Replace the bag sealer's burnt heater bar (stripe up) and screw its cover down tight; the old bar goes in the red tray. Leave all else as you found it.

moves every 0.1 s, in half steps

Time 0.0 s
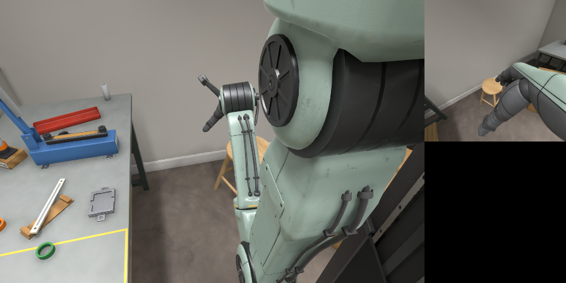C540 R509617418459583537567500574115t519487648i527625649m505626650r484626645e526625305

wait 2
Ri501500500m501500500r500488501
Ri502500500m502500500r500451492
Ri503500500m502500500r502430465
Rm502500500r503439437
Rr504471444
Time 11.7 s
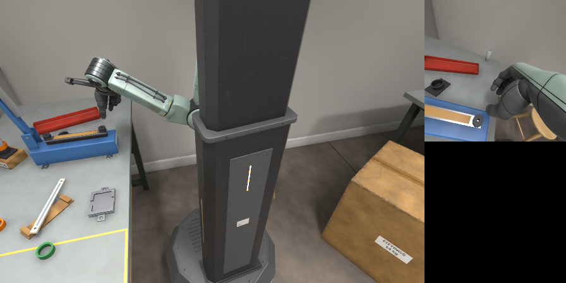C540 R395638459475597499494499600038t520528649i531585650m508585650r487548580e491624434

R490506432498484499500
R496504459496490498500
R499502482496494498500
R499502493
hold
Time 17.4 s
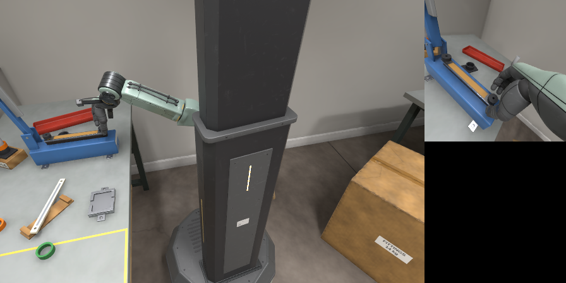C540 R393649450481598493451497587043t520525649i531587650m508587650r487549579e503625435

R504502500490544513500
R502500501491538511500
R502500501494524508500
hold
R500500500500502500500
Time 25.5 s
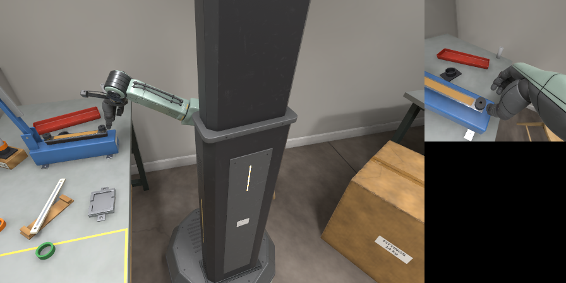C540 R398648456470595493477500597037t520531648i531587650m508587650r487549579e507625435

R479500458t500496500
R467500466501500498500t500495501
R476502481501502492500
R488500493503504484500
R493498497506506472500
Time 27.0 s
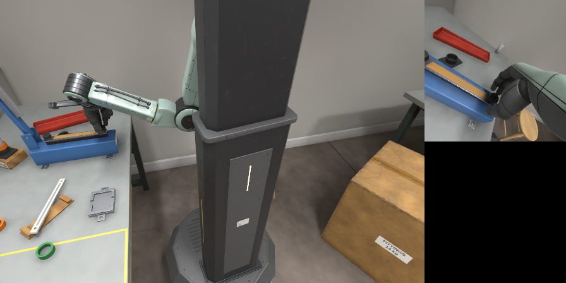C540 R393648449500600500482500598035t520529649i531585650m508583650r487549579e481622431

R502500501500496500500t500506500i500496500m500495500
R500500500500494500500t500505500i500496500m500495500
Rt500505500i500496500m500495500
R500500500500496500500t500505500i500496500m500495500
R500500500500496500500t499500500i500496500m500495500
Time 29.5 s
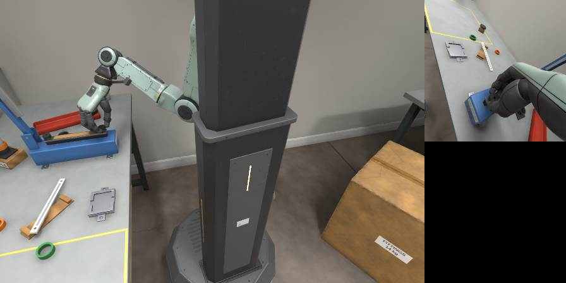C540 R393648449499600500441500420018t520536649i531573650m508574649r486551568e483622445

R497494501500448500500
R497494501500476500500
hold
hold
R498494499500502500500t500511497i499495498m500495498
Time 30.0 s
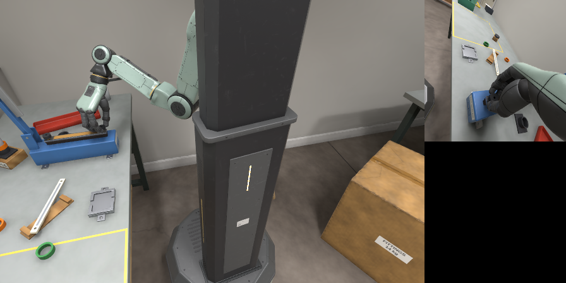C540 R393648449499600500455500411018t520536649i532573650m508574649r486551567e476620447

R498494499500504500500t500499500i500499500m500499500
R498496499500504500500i500501500m500501500
R500496500500504500500
R500498500500506500500t500500499i500501500m500501500
R500500500500508500500i500501500m500501500
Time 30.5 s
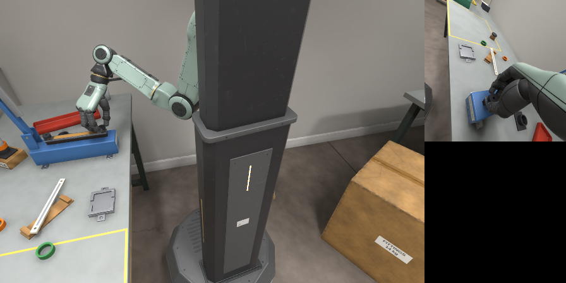C540 R392647449499600500450500413022t520534649i532574650m508576650r486551567e477621447

R500500500500524500500t500496500i500506500m500505500r500500501
R500500500501544498500t500495500i499507500m500506500r500498506
R503500499500564500500t499496500
R503500499500578500500t499499500m500502500r501499506
R502502501500580500500r501499507
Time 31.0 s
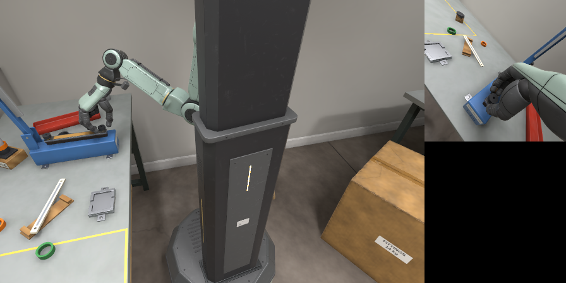C540 R393647449501600500412500452033t519529649i531581650m508582650r486549574e489624442

R500502500502576501500t500501500
R500502500502572501500r500499505
R500502500501568503500r500500502
R500502500501564503500
R501500498500564500500
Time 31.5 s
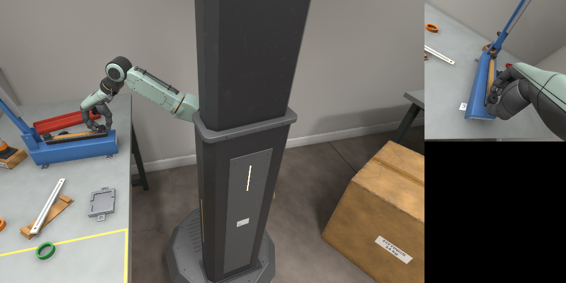C540 R393648449500600500401500517032t519530649i531581650m508582650r487548580e500625436

R500500500500564500500
R500502500502564501500
R501502498501568498500
R500500500501570498500
R500502500500572500500
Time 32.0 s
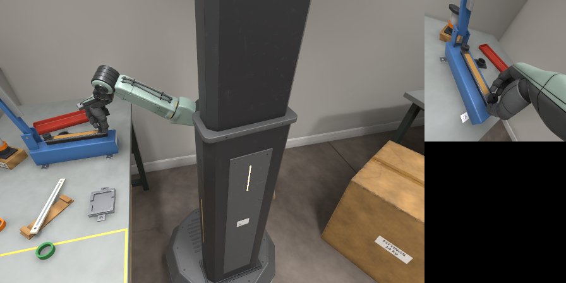C540 R393648449499600500432500573032t519530649i531581650m508582650r487548580e497625435

R498502499500576500500
R498502499501574498500
R500502500499568497500
R501500498499550497500
R500500500501524498500
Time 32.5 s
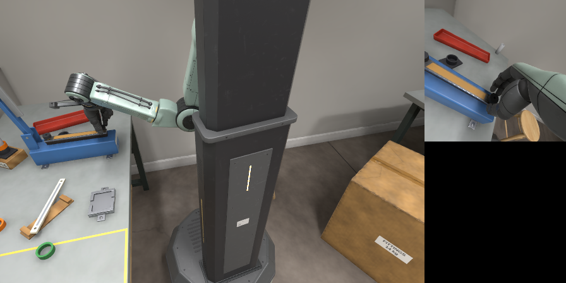C540 R392648449499600500482500598032t519530649i531582650m508582650r487548580e482622432

hold
hold
hold
R500500500499496497500t500503500i500496500m500497500
Rt500505500i500494500m500495500
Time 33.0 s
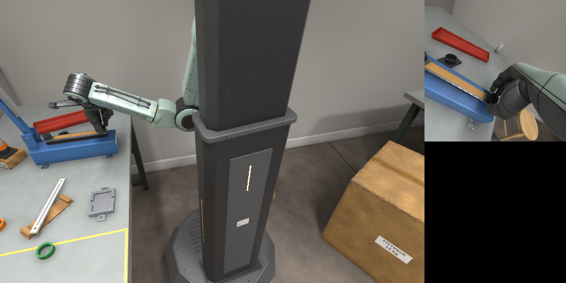C540 R393648449500600500483500599030t520531649i531580650m508580650r487548580e481622431

R500500500500496500500i500494500
R500500500500494500500t500504500i500494500m500495500
Rt500499500i500494500m500495500
R500500500500496500500i500494500m500495500
R500500500500494500500t500504499i499497499m500499499
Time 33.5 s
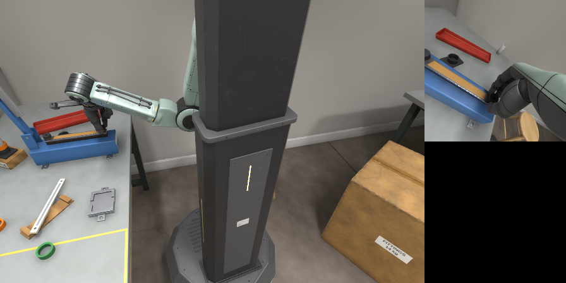C540 R392648449500600500479500598021t520533649i531572651m508574650r487548580e482622432

R501500498500492500500t501513497i499495498m499496498r500500498
R501500498500478500500t502521494i498492496m499493496r500500496
R501498498499460502500t502522493i498490496m499491496
R502498501499442502500i498489496m500490496r500500496
R502498501500428500500t501520494r500500497
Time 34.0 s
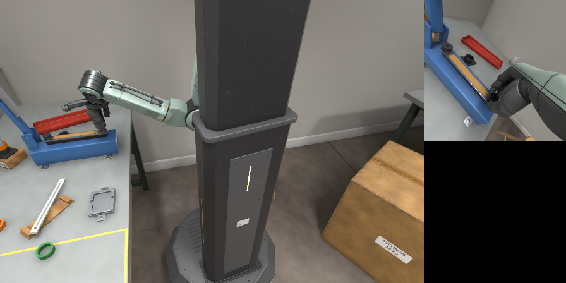C540 R392648449501600500445500583018t520536648i531572650m508574649r487548575e490624433

R502496501500426500500r500500497
R502496501499428502500r500500497
R502496501499430502500
R502496501499432502500r500501497
R500496500499434502500
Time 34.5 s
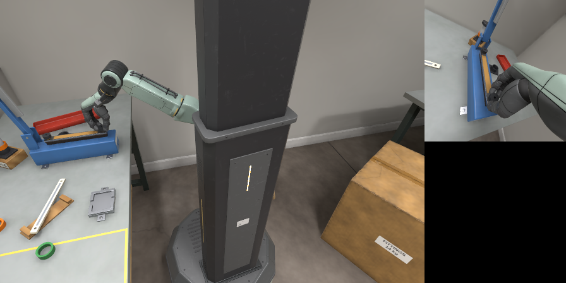C540 R393648449500600500405500530018t520537648i531572650m508574650r487549570e501625435

R500496500499436502500
R502494501499436502500r500501498
R499494502500436500500
R500494500500432500500
R500494500498428499500r499502499
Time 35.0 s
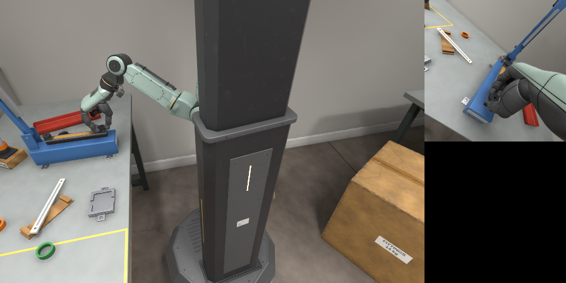C540 R393648449500600501404500474018t520536648i531572650m508574650r487550568e496625438

R499494502498424499500
R499494502500418500500
R500492500500420500500
R500492500498428499500
R499494502499450497500
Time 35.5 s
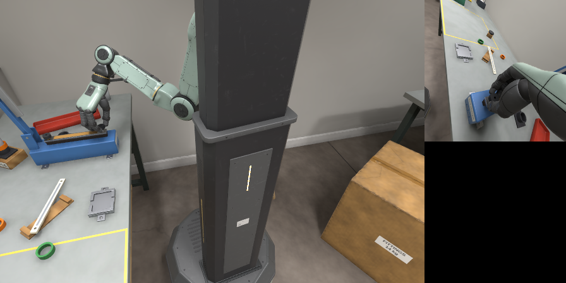C540 R392647449499600500446499416018t519536648i531572650m508574650r486552567e479621446

R500500500501478498500
R501500498
hold
hold
hold
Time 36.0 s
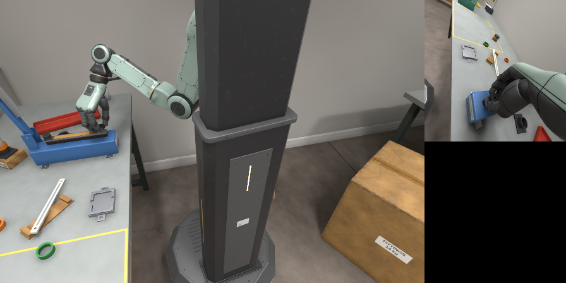C540 R393647449499600500455500411018t519536648i531572650m508574650r486552567e476620447

R500494500
R500488500
R502484501
R501484503499504497500
R499490506497514497500
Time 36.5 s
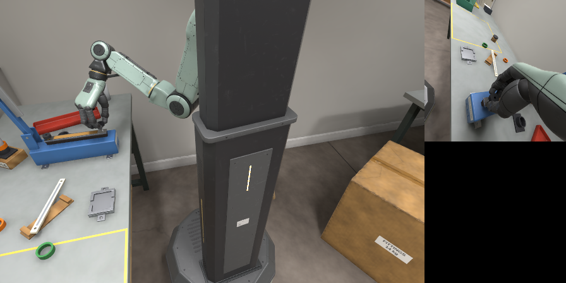C540 R393644449500600500452500412018t519536648i531572650m508574650r486552567e475620448

R500496511497524497500
R503500519496536494500
R503500523494546493500
R502500525494550493500
R504500526493550495500
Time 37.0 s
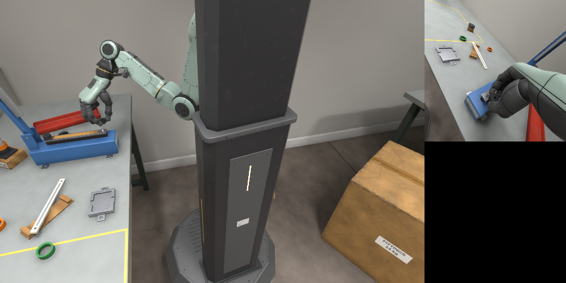C540 R393644455505600493422500437018t519536648i531572650m508574650r486552567e480621447

R504500526495552496500
R505500524497552497500
R505500524496552498500
R505500524496552500500
R504500526497552501500
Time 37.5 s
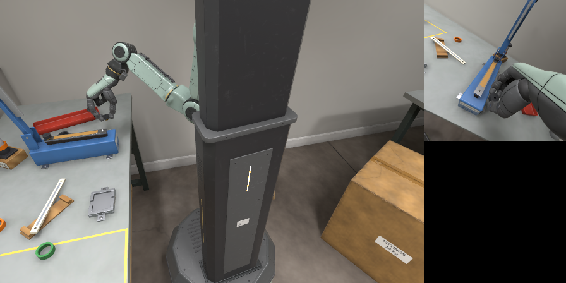C540 R394644462502599486401500483018t519536648i531572650m508574650r486552567e490624443

R505500524500552500500
R505500524500552500500
R505500524500552500500
R506500522503552499500
R506500522503552499500
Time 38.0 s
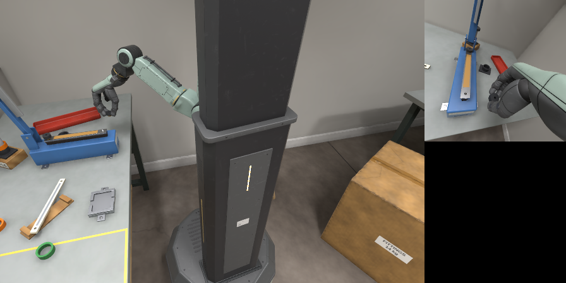C540 R395644468496599486404500529018t519536648i531572650m508574650r486552567e498625438

R506500522504552500500
R504500521505552498500
R504500521506552496500
R504500521505552493500
R502502520505552493500
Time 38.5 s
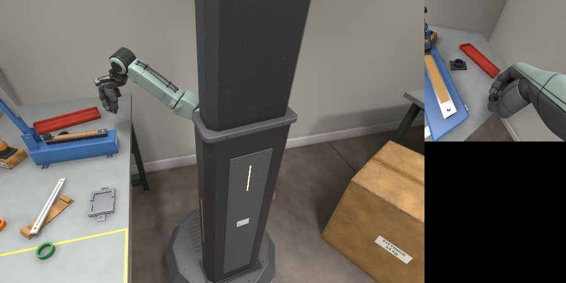C540 R397643475493600493431500572018t519536648i531572650m508574650r486552567e498625437

R501504522505552493500
R501514522506552492500
R502528520505548489500
R500552515504538491500
R500574511502528494500
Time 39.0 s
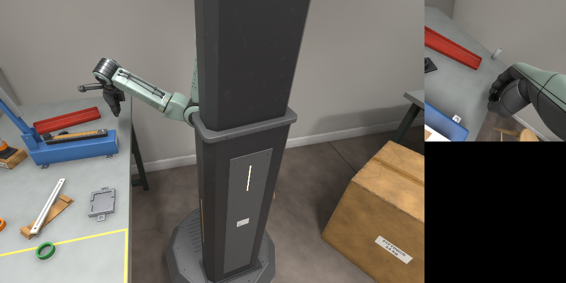C540 R397650481499600500470500595018t519536648i531572650m508574650r486552567e490624438

R501584507502516496500
R501584503
R503568499500500500500
R501548498
R500530500
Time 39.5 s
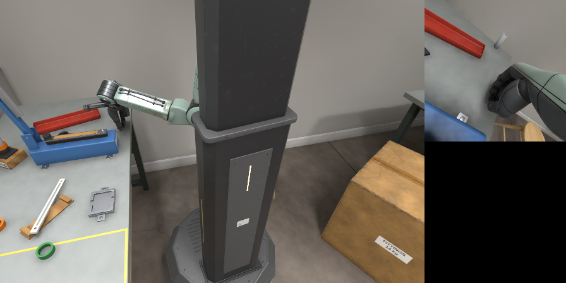C540 R397671481500600500477500597018t519536648i531572650m508574650r486552567e492624437

R500518500
R500510500
R500504500500500500500
hold
R500500500t502520494m499489495
hold
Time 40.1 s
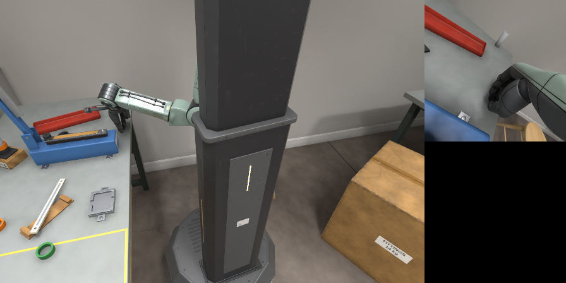C540 R397673482500600500477500597018t519536648i531572650m508574650r486552567e493624437

hold
R500500500500498500500t501510498i499495499m500495498
R500500500500496500500t500501500i500500501m501500500
R502500501500496500500t500499500i500501500m500501500
R502500501500496500500m500501500
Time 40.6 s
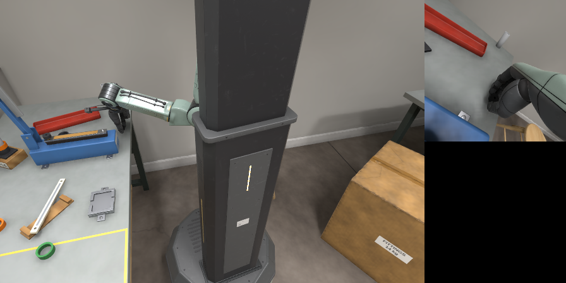C540 R397673482500600500475500597020t519535649i531573651m508575650r486552567e493624437

R500500500500496500500t500500499i500501499m500501500
R500498500500496500500t500500499i500501500m500501500
R500486500t500496500i500506500m500505500r500500501
R500468500t500491501i500512500m500510500r500498505
R498442499t500492501i500510500m500508500r500499506
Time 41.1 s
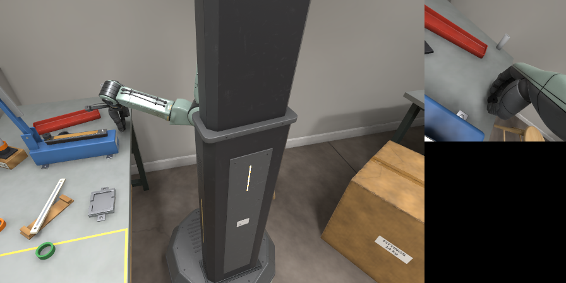C540 R398671482500600500472500596026t519532648i531577650m508579650r486552568e494625437

R495418496499500502500t500496500m500504500r500499506
R486406487498504510500t501500500i500501500r501499506
R472408475495512517500r501499505
R451424457494520524500r500498505
R433446443494524528500t500501500r500499503
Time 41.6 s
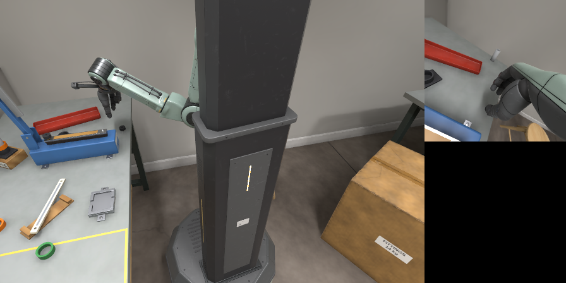C540 R391646476487599498481500598039t520527649i531585650m508585650r487549578e487623437

R420470433495528526500
R415490426498530521500
R413498425500530511500
R413500429499530502500
R423500441498526495500
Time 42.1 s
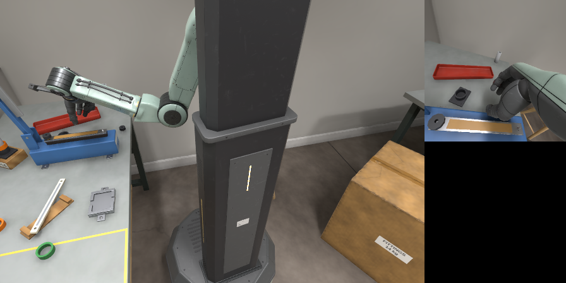C540 R369642458472596502507500600038t520528649i531585650m508585650r487548580e465617431

R438498451497520488500
R445498456496516485500
R451498461496516485500
R459498469495514487500
R465498474495510487500
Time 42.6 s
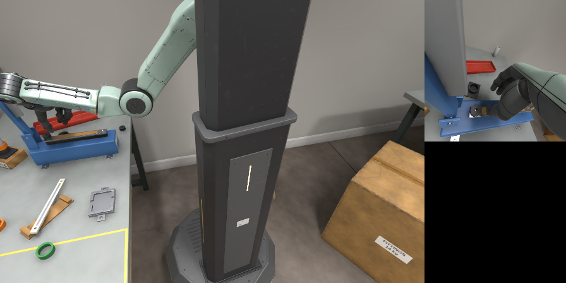C540 R352642444486599504527500596038t520528649i531585650m508585650r487548580e440601425

R468500478496508485500
R468500478495508487500
R473508482494508489500
R478518486496506489500
R485524489497504492500
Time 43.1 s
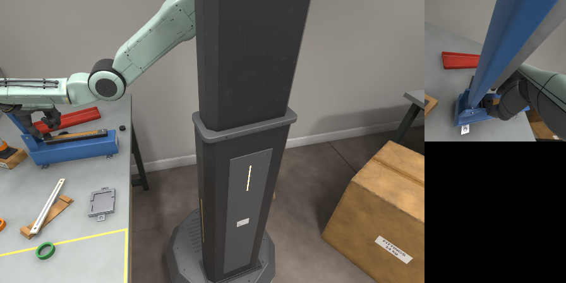C540 R345645439499600501534499594038t520528649i531585650m508585650r487548580e424584422

R493524495497502497500
R501522498
R502512501
hold
hold
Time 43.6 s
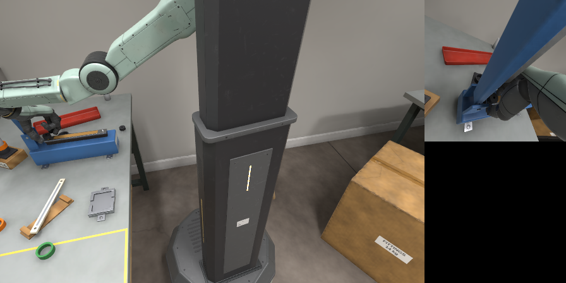C540 R344649438500600500535500594038t520528649i531585650m508585650r487548580e421580421

R500500500500498500500i500499500
R500500500500496500500t500504500i500496500m500496500
R500500500500496500500t500505500i500495500m500495500
R500500500500496500500i500495500m500495500
R500500500500496500500t500504500i500495500m500495500
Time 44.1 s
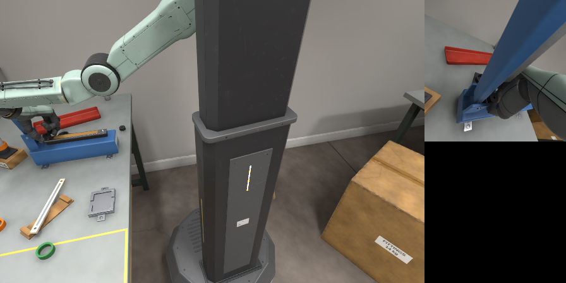C540 R344649438500600500532500595028t520532649i531580650m508580650r487548580e422581421

R500500500500496500500t500504500i500495500m500495500
R500498500500496500500t500504500i500495500m500495500
R500498500500496500500t500504500i500495500m500495500
R500500500500494500500t500499500i500499500m500495500
R500500500500492500500m500498500
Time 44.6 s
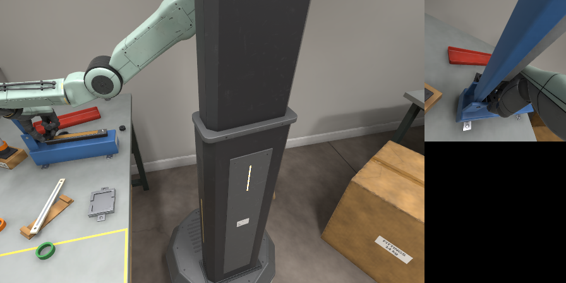C540 R344649438500600500527500596021t520534649i531575650m508573650r487548580e423583421

R500500500500478500500t501512497i499493498m500496498r500500498
R500500500500462500500t502522493i498488496m500491495r500500496
R500500500499450502500t501520494i498489497m500492496
R500500500499442502500t501522493i498489496m500490495r500500496
R500500500500436500500t502524492i498487496m499489495r500500497
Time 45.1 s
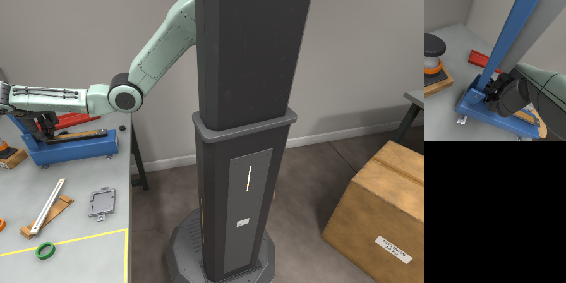C540 R344649438500600500490500600017t520537648i531574650m508573649r487549576e436597423

R500500500500434500500t502527490i498486495m499488494r500500497
R500500500501442503500t503530489i497485495m499486494r500501497
R500500500501466503500r500501497
Rm500487494r500501497
Rt502529489r500501497
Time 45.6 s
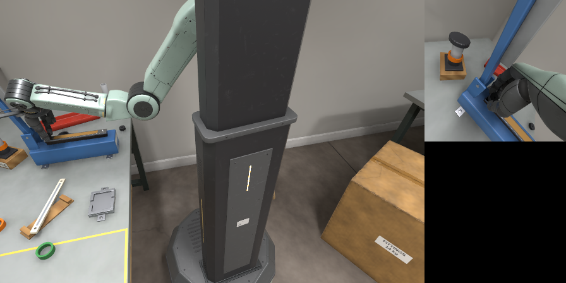C540 R344649438500600500451500587016t520537648i531573650m508572649r487550570e446606426

hold
Rt501521493i498489496m500491496
Rt500506499i500497499m500497499r500500501
R500500500499502502500t500499500i500501500m499500500
R500500500498504504500m500501500r500499501
R500500500498504504500i499501500
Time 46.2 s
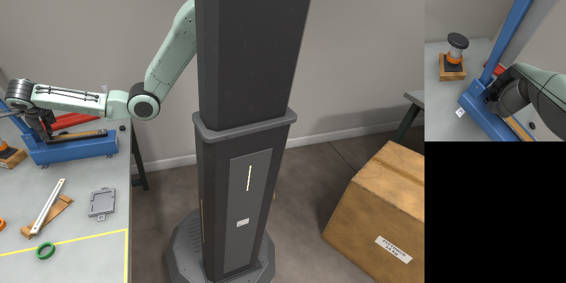C540 R344649438499600500452499588019t520535649i531574650m507573650r487550570e447606426

Rt501500500i500501500m500501500
R502500501498502504500t501497500i500503500m500503500
R502500501498506506500t500493500i500508500m500509500r500500504
R502500501496510509500t500489500i500512500m500514500r500499506
R506500502491520520500t499493500i500509500m500510500r500499507
